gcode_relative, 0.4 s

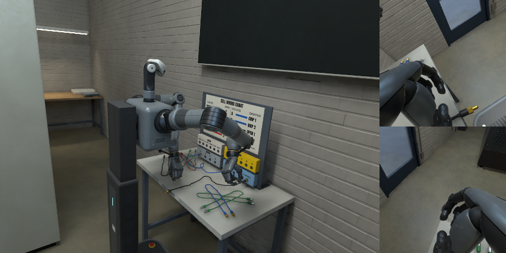R 291 -491 225, 19 -48 -86, -98 -4 -20, 8, tips 17 29 108, 25 63 109, 6 44 75, -13 40 67. L 184 -71 83, -16 3 -99, 6 100 2, 8, tips 17 -29 107, 25 -63 109, 6 -44 75, -13 -41 67. Base. Camera -542 -1182 807, 58 77 -27, 81 -59 6

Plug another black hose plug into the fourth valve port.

T1 G91 G1 X0.0 Y0.0 Z0.0 A0.0 B0.0 C0.0 S8.9
T2 G91 G1 X1.2 Y-0.3 Z-21.6 A0.1 B0.2 C0.0 S13.6
T2 M100 (thumb) -0.7 2.7 -0.5
T2 M100 (index) 0.1 -3.6 0.3
